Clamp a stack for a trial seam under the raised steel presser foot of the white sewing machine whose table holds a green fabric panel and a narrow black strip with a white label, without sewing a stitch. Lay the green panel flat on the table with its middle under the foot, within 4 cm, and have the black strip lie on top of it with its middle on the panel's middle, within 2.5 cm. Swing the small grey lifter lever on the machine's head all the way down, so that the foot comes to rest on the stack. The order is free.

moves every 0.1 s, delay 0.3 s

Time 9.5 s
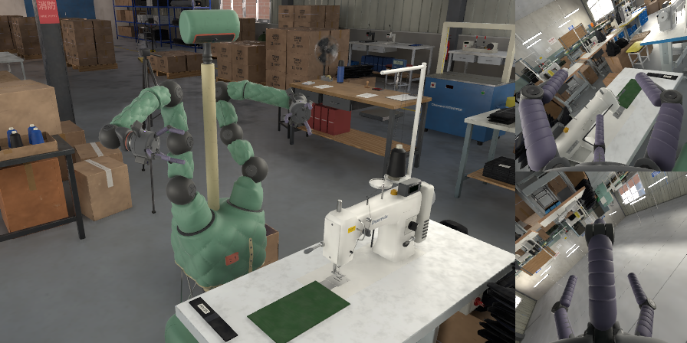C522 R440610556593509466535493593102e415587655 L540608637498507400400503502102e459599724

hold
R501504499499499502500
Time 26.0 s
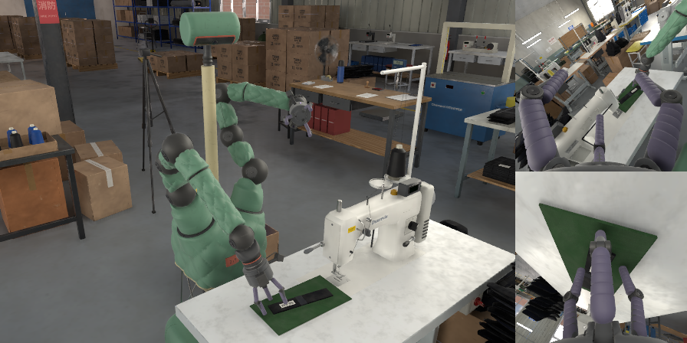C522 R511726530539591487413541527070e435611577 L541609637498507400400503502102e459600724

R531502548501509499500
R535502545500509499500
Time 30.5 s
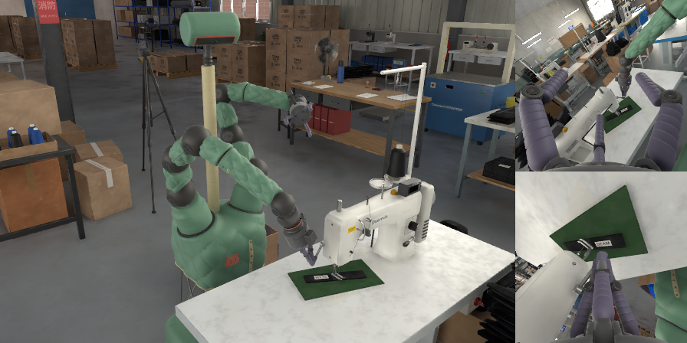C522 R543705555541590513414543471004e451610583 L541609637498507400400503502102e459600724

R508507510
R505505508
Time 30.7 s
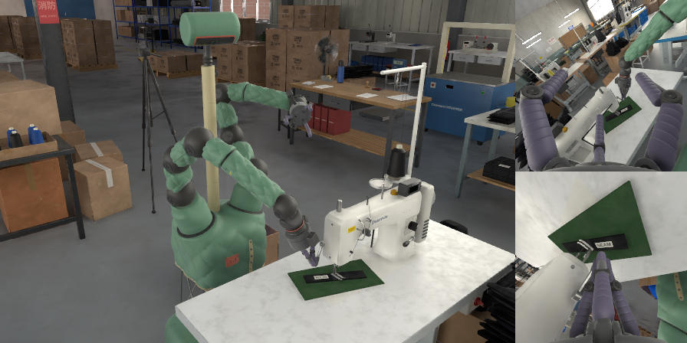C522 R545708556541590513414543472003e452611583 L541609637498507400400503502102e459600724

hold
hold
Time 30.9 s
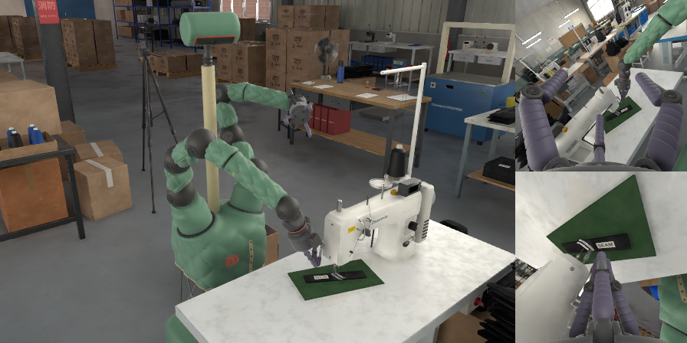C522 R547709557540591513414543471003e453611583 L541609637498507400400503502102e459600723

hold
R500504506
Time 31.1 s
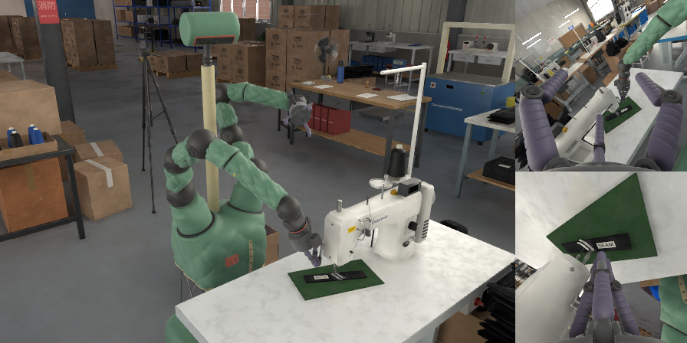C522 R547709558540591513414542472003e454611583 L540609637498507400400503502102e459600723

R496503504500499501507 L501499502
R486501499
R475498495501499501528
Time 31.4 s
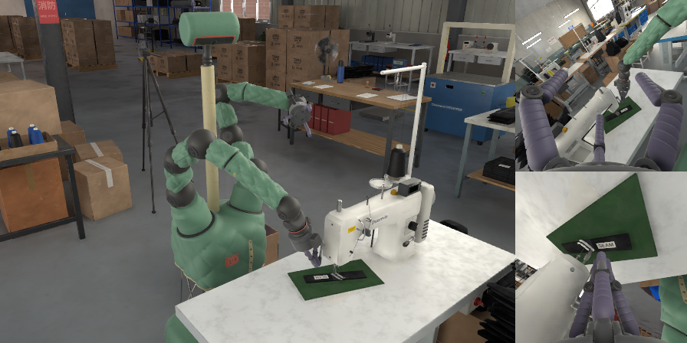C522 R547709557540591513414542471003e454611583 L540609637498507400400503502102e459600723

R464489490501500500500
R457479487500500499540
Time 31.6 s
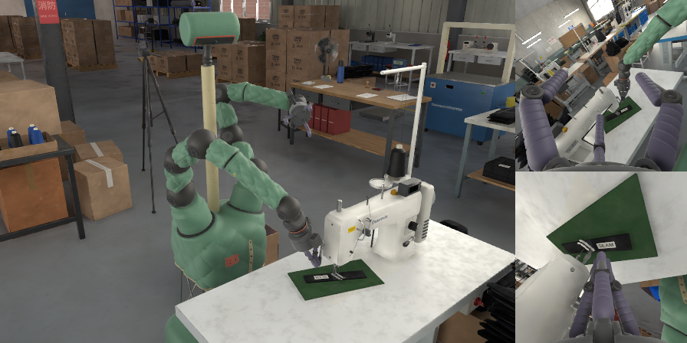C522 R546709557540591513414542471003e453611583 L541609637498507400400503502102e459600724

R451472490500500500536 L499499501
R450468494500500500540
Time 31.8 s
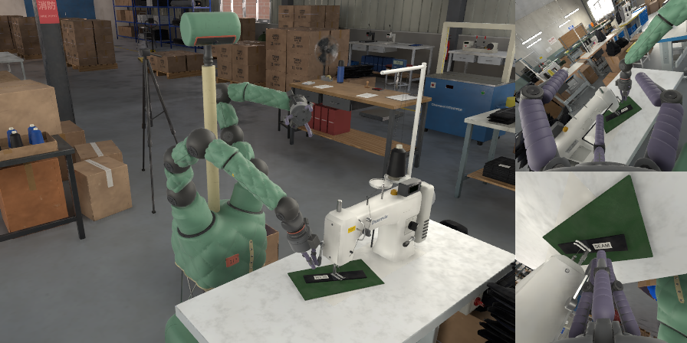C522 R542710557539591514414542471023e449610583 L541609637498507400400502502102e459600724

R452467496500500500533
R458470497500500501523 L499499501
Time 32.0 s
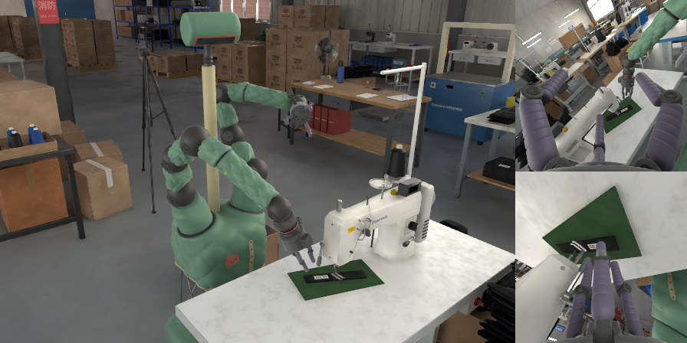C522 R535706554540591514414542471050e442607584 L541609637498507400400503503102e459600724

R467476498
R477483499500500501500
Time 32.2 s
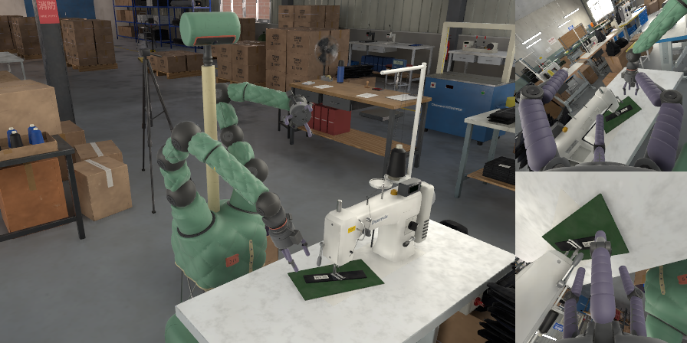C522 R526701553540590513414543471086e435603587 L541609637498507400400503503102e459599723

hold
hold
